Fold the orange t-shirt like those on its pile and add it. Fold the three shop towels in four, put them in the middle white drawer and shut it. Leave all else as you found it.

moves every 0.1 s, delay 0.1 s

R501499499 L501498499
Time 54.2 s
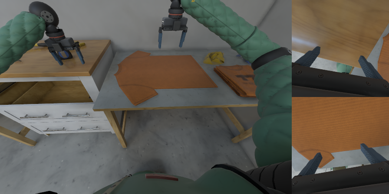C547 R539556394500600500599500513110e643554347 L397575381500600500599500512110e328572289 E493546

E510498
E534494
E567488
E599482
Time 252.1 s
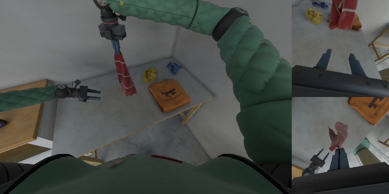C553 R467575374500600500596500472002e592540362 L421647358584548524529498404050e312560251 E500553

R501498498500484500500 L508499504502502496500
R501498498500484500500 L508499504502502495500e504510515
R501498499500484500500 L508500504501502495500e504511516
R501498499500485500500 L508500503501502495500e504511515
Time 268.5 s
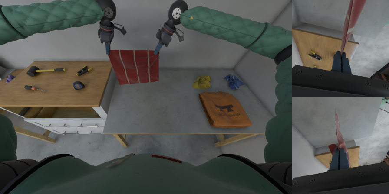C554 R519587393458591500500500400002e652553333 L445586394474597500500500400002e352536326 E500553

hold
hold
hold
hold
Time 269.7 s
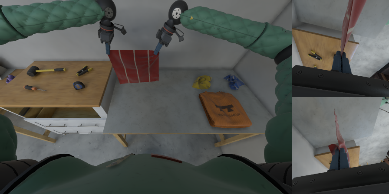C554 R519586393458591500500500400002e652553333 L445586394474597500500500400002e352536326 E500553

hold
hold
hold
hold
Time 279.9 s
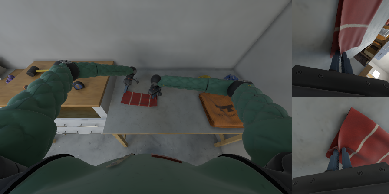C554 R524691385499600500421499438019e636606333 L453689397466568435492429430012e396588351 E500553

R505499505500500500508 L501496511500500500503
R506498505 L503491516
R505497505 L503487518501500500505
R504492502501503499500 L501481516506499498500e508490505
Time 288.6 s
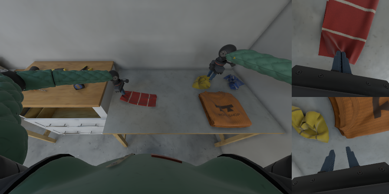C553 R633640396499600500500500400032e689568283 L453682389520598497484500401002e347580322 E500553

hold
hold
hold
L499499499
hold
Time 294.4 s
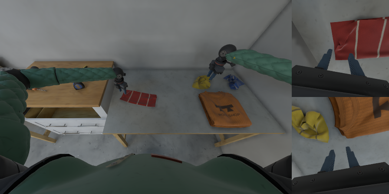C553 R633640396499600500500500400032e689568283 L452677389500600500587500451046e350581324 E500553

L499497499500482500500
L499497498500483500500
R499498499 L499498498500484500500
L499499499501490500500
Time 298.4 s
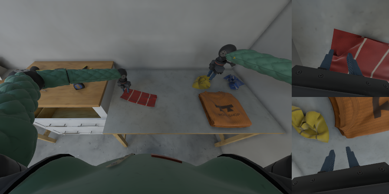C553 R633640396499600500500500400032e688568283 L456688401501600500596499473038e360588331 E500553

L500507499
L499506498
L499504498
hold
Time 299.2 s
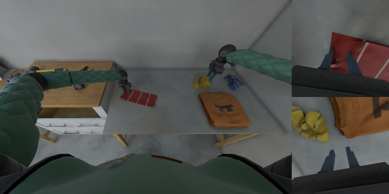C553 R633640397499600500500500400032e688568283 L456692402501600500596499471038e361590331 E500553

hold
L498502499500500501495
hold
hold
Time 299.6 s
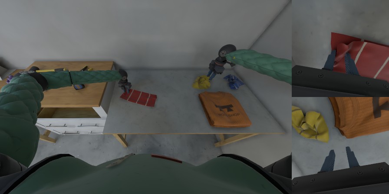C553 R633640397499600500500500400032e688568283 L456692402501600500596499471027e361590331 E500553

L498502499
L498502499500500500494
hold
hold
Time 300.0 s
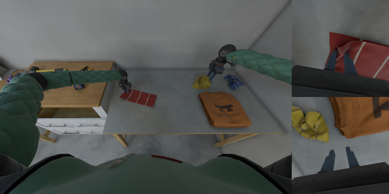C553 R633640397499600500500500400032e688568283 L456692402501600499596499471021e361590331 E500553

hold
L498502499500499501494
hold
hold
hold
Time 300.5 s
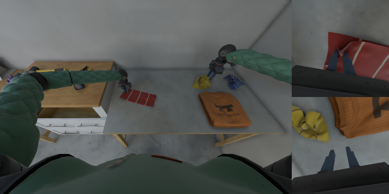C553 R633640397499600500500500400032e688568283 L456692402501600499596499471016e361590331 E500553

L498502499500500500494
hold
hold
hold
L498502499501500501497
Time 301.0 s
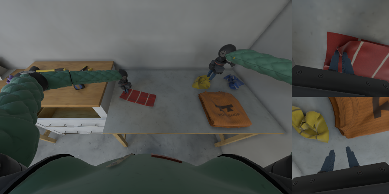C553 R633640397499600500500500400032e688568283 L456692402501600499596499471011e361590331 E500553

hold
L498502499500500500500
hold
hold
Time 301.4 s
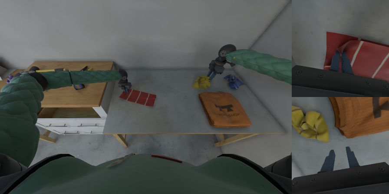C553 R633640397499600500500500400032e688568283 L456692402501600500596499471007e361590331 E500553

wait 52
L499502499
hold
hold
L500498498
L500491498
L501484499500500500495
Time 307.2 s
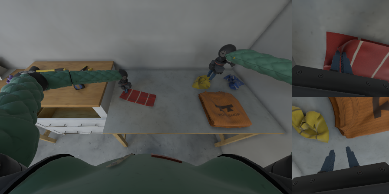C553 R633640397499600500500500400032e688568283 L456691401501600499596499471005e361590331 E500553

L501481499
L501481497
L501481497e503492505
L501486498
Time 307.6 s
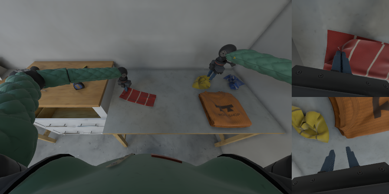C553 R633640396499600500500500400032e688568283 L457684401501600499596499471002e359587331 E500553

L500493500
hold
hold
hold
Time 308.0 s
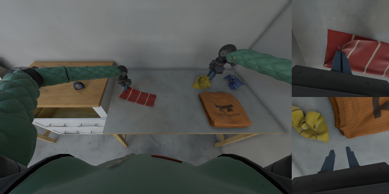C553 R633640396499600500500500400032e688568283 L458681401501600499596499471002e359585331 E500553

hold
L499508499
L498517499500500499500
L498521499500500498500
L498518500500500498515
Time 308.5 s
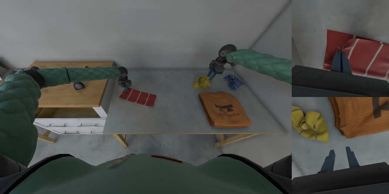C553 R633640396499600500500500400032e688568283 L457685401501600499596499471002e360587331 E500553

L497511500500500499510
L495503500500500499522
L494499501
L493499501500500500524
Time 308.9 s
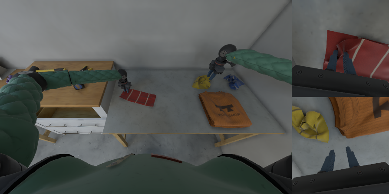C553 R633640396499600500500500400032e688568282 L456691401503600499596497471012e360590330 E500553

L493499501
L493499501
L495502500
L498504500
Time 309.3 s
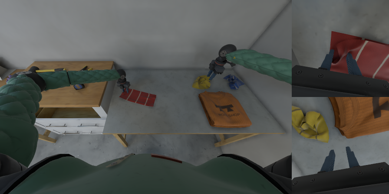C553 R633640396499600500500500400032e688568283 L454691402503600498596497471036e359590329 E500553

L499505499
L499505499e507503505
L499506499
hold
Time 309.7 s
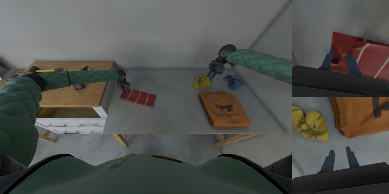C553 R633640397499600500500500400032e688568283 L453692403503600499596497471036e359590330 E500553

hold
hold
L499506498500500499494
hold
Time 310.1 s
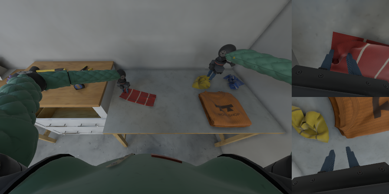C553 R633640397499600500500500400032e688568284 L453692403502600499596497471036e359589331 E500553

L500506498500500499494
hold
hold
hold
L500506498500500500494
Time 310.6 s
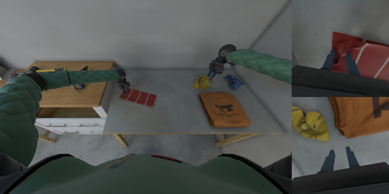C553 R633640397499600500500500400032e688568284 L453692403503600499596497471031e359590330 E500553

hold
L501505498499500499490
hold
L500505498500500500492
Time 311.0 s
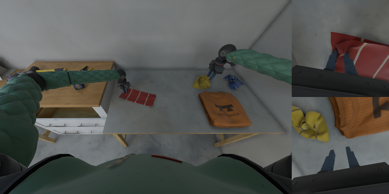C553 R633640397499600500500500400032e688568284 L454692403503600499596497471021e359590331 E500553

hold
L500505498500500500495
L501505498
hold
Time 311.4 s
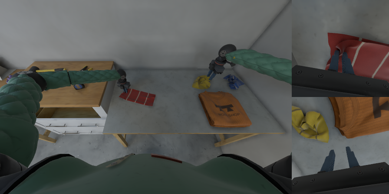C553 R633640397499600500500500400032e688568283 L454692403503600499596497471011e360590331 E500553

hold
L500505497500500500497
hold
L500505498
L501505497
hold
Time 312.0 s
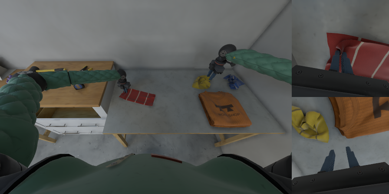C553 R633640397499600500500500400032e688568283 L455692403503600499596497471007e360590331 E500553

hold
hold
L500504498
L500503498
L500502498
hold
L500502498
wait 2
L500499498
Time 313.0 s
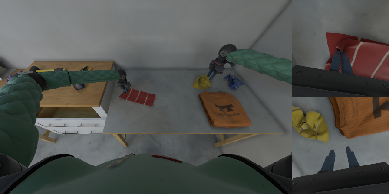C553 R633640397499600500500500400032e688568283 L455692402503600499596497471007e360590330 E500553

L500498498500500500503
L499498499
L498498499500500499514
L497498499
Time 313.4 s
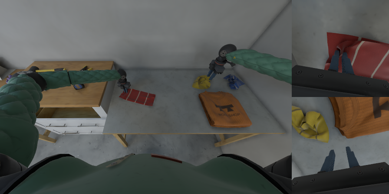C553 R633640396499600500500500400032e688568283 L455691402503600499596497471019e360589330 E500553

L495499500500500500510
L495499501
L495499501500500500510
L495498500
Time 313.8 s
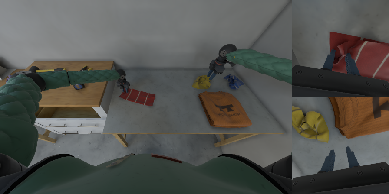C553 R633640396499600500500500400032e689568283 L453691402503600499596497471039e359589330 E500553

L496495500501499500500
L500483499501494501500
L505469497500489501500e503489506
L510462494500487501500e505487508
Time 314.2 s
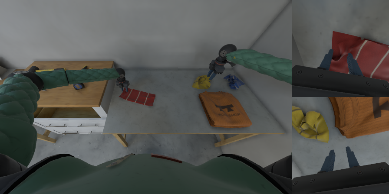C553 R633640396499600500500500400032e689568282 L453686402502600499597498477040e358588329 E500553

L513465493500486502500e507489509
L515478492502485502500
L516491492503483503500
L516497492504482503500
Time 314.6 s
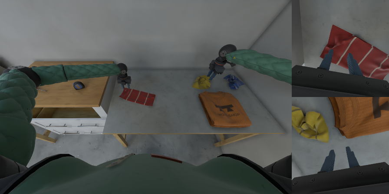C553 R633640396499600500500500400032e688568283 L459675400499600502600501499040e358583331 E500553

L517498491504482503500
L518498489504483502500
L520498487504483502500
L521498487504482503500e520507513
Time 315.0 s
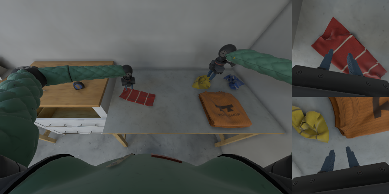C553 R633640396499600500500500400032e688568283 L467674396494600507596504526040e362585333 E500553

L521498487504483503500e522506514
L523498486504483503500e524509514
L524499485504482503500e525512513
L526498484504482503500e528512514
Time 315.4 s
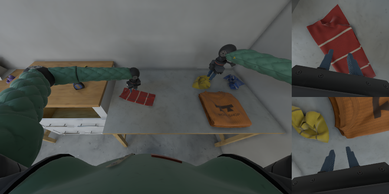C553 R633640396499600500500500400032e688568283 L477674391487599510586506551040e369588338 E500553

L527498483504483502500e528512513
L528498481504482502500e531514513
L529499481504482503500e532514513
L531499480504483503500
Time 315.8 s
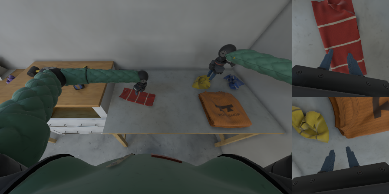C553 R633640396499600500500500400032e688568283 L489674383480597511568505573040e379592343 E500553

L532498480504483503500
L533498479504483503500
L534499477504483503500e541516511
L535499476504482503500e543516510
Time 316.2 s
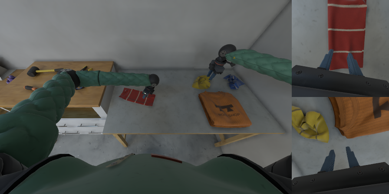C553 R633640396499600500500500400032e688568283 L504674374472596511547503588040e394599347 E500553

L534498478504483502500e542517507
L521498485502490501500
L506498494501497501500
hold
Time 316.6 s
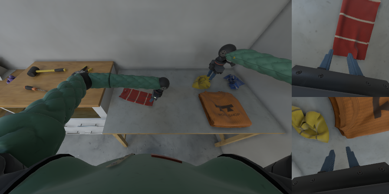C553 R632640396499600500500500400032e687568283 L515673367468594509529500596040e407605350 E500553

hold
hold
L500499499
hold
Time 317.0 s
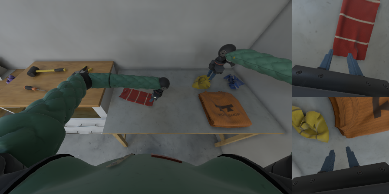C553 R632640396499600500500500400032e688568283 L515673367467594510529500596040e408605350 E500553

L500499500
hold
hold
hold
L499511495501500500503
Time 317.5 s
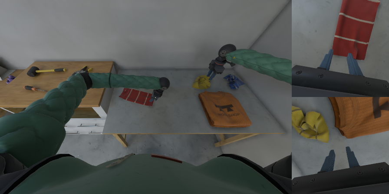C553 R632640396499600500500500400032e687568283 L515673368467594510529500596040e408605350 E500553

L499523492502500501496
L499528490503500501500
L499526491503500501500e509512497
L499520494502500501500e507508498
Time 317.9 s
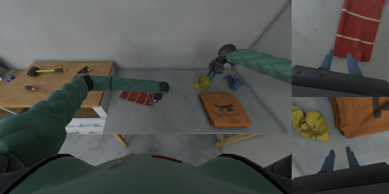C553 R632640396499600500500500400032e688568283 L515682365466593512529498596036e409609349 E500553

L498514497e506507498
L498511499e504506498
L498510499e504505499
L498505499
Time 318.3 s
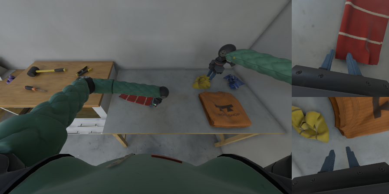C553 R632640396499600500500500400032e687568283 L515690364465593513529497596036e410612348 E500553

hold
hold
L499500500500500500494
hold
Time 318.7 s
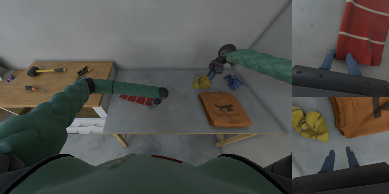C553 R632640396499600500500500400032e687568283 L515691364465593514529497596036e410613348 E500553

hold
hold
L499499499500500500493
hold
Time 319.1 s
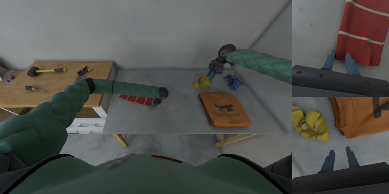C553 R632640397499600500500500400032e687568283 L515691364465593514529497596030e410613348 E500553

hold
hold
L499500499500500500494
hold
L499500500
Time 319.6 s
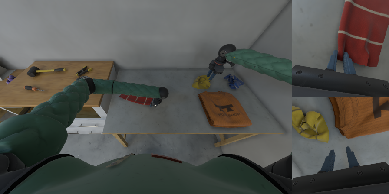C553 R632640396499600500500500400032e687568283 L515691364465593514529497596017e410613348 E500553

hold
L499500499500500500493
L499500500
hold
